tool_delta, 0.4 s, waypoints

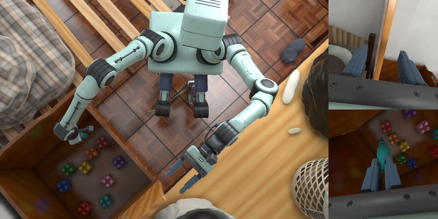R -387 1541 129, 3 100 1, 37 0 -93, 13. L 52 1043 -63, -73 8 -68, -68 -4 73, 58. Camera 2103, 1 99 16, 100 -1 0

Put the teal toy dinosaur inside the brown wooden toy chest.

R478473656500499500487 L500500500500500500500
